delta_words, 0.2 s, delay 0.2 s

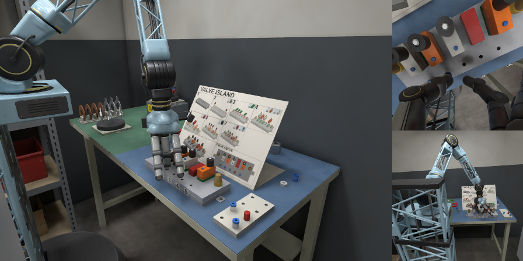R -101 368 710, 3 100 -4, 22 -4 -98, 18, tips 0 -21 174, 30 123 158, 0 21 178, -30 124 158. Base. Camera 443, 0 35 94, 100 0 0

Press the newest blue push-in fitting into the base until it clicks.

R right 1 down 12 near 1 tipnear 1 open 3t500497503i500500500m500500500r500500500 B500500500
